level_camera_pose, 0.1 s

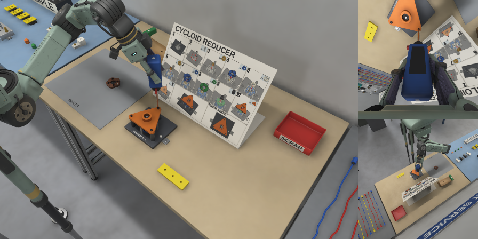R -84 597 687, 44 90 1, -4 1 100, 41. Base. Camera 831, -1 77 64, 100 2 0
R479649422544590501496501600041 B500500500

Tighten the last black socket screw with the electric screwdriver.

R479650422544590501496501600032
